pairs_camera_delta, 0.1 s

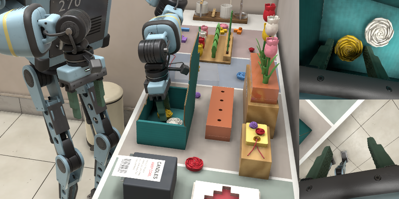R -151 20 992, 10 90 42, -68 38 -63, 66. L 49 39 1255, 19 87 46, -21 49 -85, 56. Base. Camera 1547, 0 -86 -51

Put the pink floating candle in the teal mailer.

R: position x=+0 y=+0 z=+0 | L: position x=+0 y=-4 z=-2 grip=+5 | base forward=+0 left=+0 turn_left=+0.0
